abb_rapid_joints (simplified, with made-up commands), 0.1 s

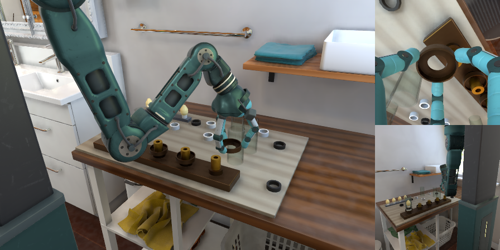R joints 28 7 127 -23 -99 -154, 366 -203 136, 1 -1 -100, -41 91 -1, 53, tips 0 -36 152, 30 17 152, -30 17 152. Torso joints 730. Base. Camera -256 -492 528, 74 51 -44, 55 -84 -4
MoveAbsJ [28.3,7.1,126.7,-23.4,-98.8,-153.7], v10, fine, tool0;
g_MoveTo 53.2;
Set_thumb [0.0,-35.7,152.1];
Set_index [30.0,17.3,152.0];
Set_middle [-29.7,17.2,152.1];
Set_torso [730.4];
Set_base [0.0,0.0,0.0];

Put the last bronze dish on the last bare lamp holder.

MoveAbsJ [24.0,1.7,129.5,-24.9,-98.0,-150.4], v300, fine, tool0;
g_MoveTo 38.2;
Set_thumb [0.0,-25.5,149.5];
Set_index [17.1,9.9,147.5];
Set_middle [-15.6,9.7,147.7];
